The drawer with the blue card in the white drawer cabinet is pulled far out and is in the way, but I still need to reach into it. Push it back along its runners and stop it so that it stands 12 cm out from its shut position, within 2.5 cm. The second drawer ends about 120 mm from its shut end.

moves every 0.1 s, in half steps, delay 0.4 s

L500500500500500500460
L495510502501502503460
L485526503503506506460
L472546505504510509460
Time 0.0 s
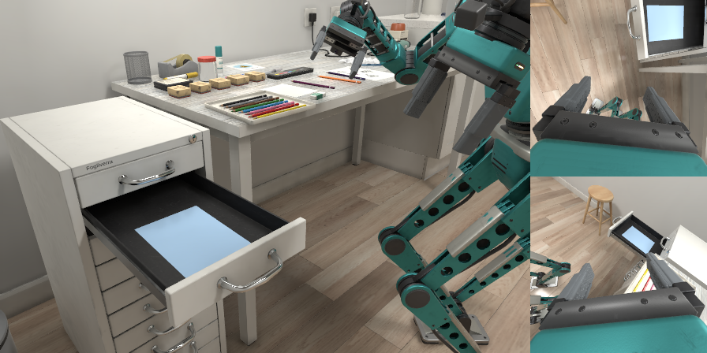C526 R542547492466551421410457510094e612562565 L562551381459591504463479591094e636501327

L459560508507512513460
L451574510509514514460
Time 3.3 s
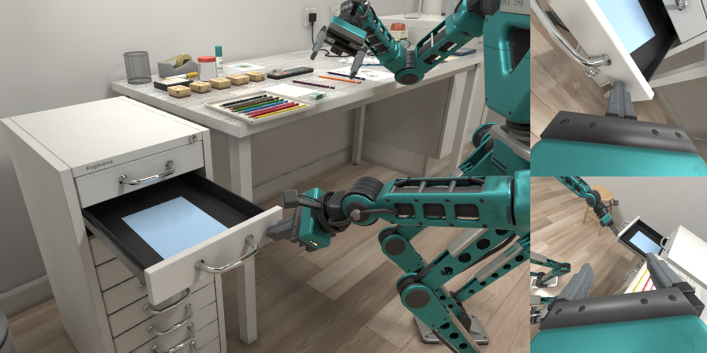C526 R542547492466551421410457510094e612562565 L503612412434559546518452586000e602557351

L449498552503498504500
L454500548
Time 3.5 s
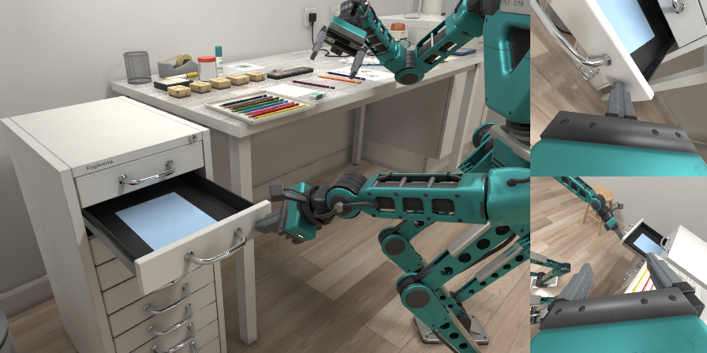C526 R542547492466551421410457510094e612562565 L496612419432557546517451586000e595561360

L459500542502498501500
L468500535502498501500
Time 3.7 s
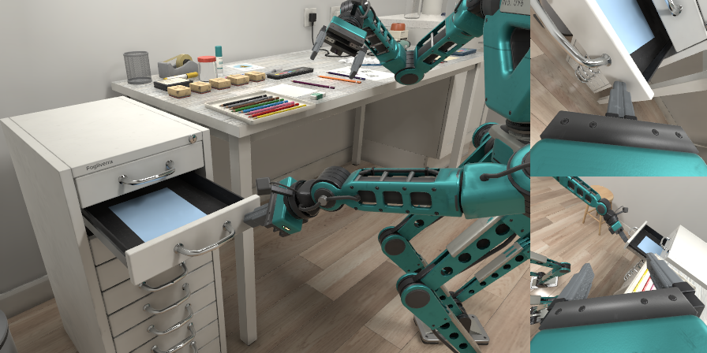C526 R542547492466551421410457510094e612562565 L490612425432557546517451585000e590561367

L474500527
L482500520501500503500
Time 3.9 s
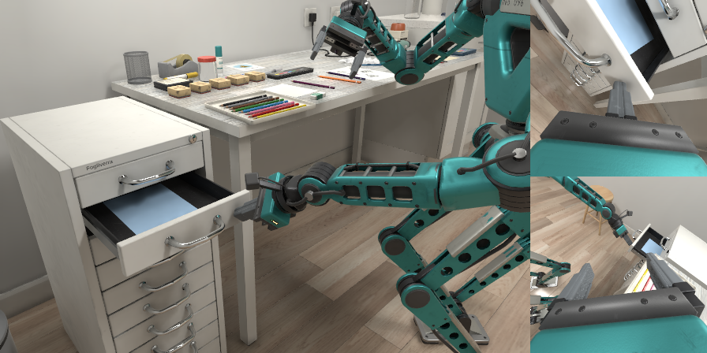C526 R542547492466551421410457510094e612562565 L486612430431556546517451585000e588561370

L489500512
L494500506
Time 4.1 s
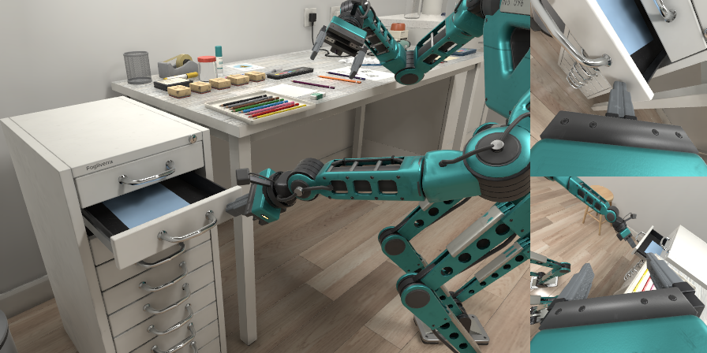C526 R542547492466551421410457510094e612562565 L482612434431555546516450585000e584561376

L498500504
hold
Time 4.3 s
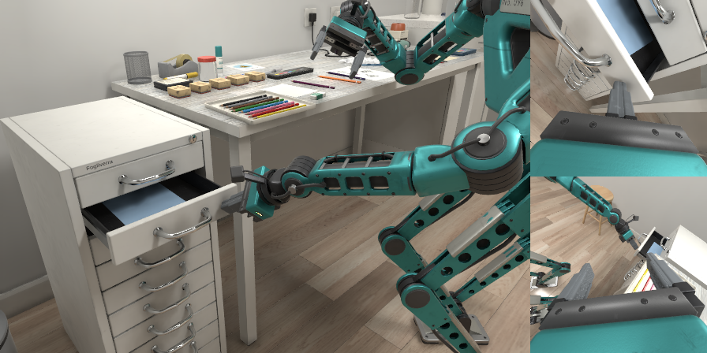C526 R542547492466551421410457510094e612562565 L479612437430555546517450585000e582560380

hold
L509500491
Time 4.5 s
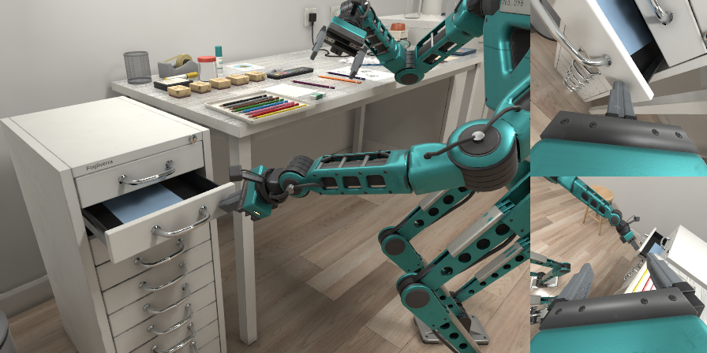C526 R542547492466551421410457510094e612562565 L479612438430555546517450585000e581560382

L520498479500500500540
L532498465501500498540
L541492458501500498540
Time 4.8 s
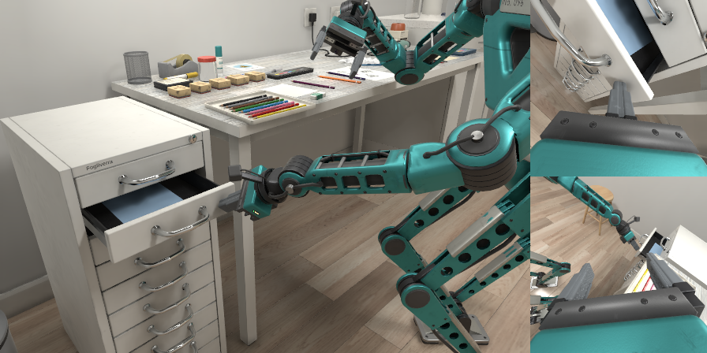C526 R542547492466551421410457510094e612562565 L478612438430554546517450585000e580560382

L550484450500500500540e550510434
L553474444500500500540e553504431
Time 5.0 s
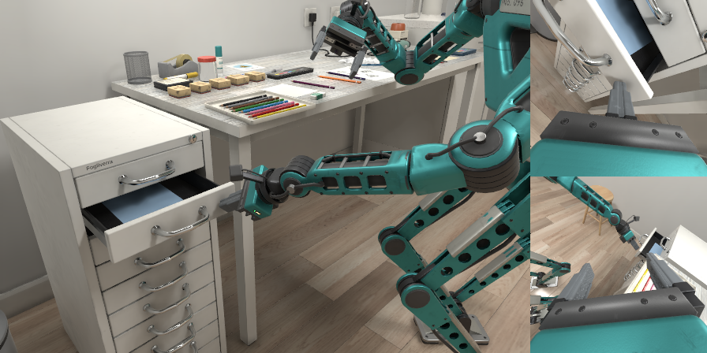C526 R542547492466551421410457510094e612562565 L480612436430554546517450585000e581560381

L548468449500500500540
L538466459500500500540
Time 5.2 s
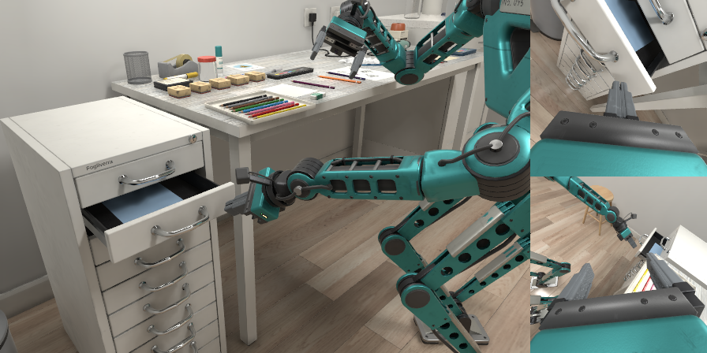C526 R542547492466551421410457510094e612562565 L485611431430555546517450585010e586561373

L530470471500500500540
L523476478500502500540
